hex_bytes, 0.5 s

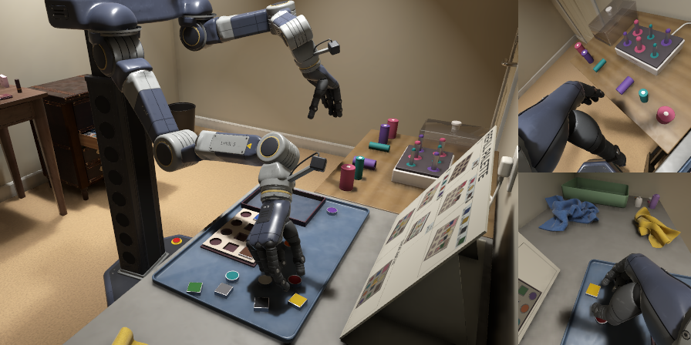R 62 484 561, 39 86 -32, -61 -2 -79, 20, tips 15 22 124, 15 71 126, 6 43 74, -10 40 66, -21 39 60. L 186 347 1074, -1 97 -23, -75 -16 -64, 96, tips 15 12 123, 21 -106 124, 4 -106 125, -13 -107 122, -28 -104 102. Base. Camera 529, 0 44 90, 100 -1 0

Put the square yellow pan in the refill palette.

87B89C8B980780281FCAC800800800800800800800800800800800800800800800800800800800800800000800800800800800800800800800800800800800800800800800800
